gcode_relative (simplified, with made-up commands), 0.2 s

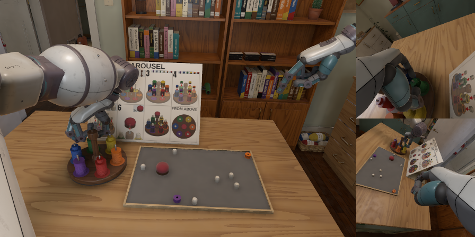R 802 -261 251, 0 0 -100, 39 92 0, 0, tips 44 96 117, 40 136 150, 8 50 80. L 849 414 63, 0 0 -100, 42 -91 0, 17, tips 25 -31 133, 26 -83 135, 9 -55 83. Camera 181 204 530, 86 -10 -50, -10 -99 3

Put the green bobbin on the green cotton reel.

T2 G91 G1 X-0.1 Y-0.1 Z0.3 A0.0 B0.0 C0.0 S16.4
T2 M100 (thumb) 0.0 -2.4 -0.6
T2 M100 (index) 0.1 2.1 -0.7
T2 M100 (middle) 0.0 0.3 4.8
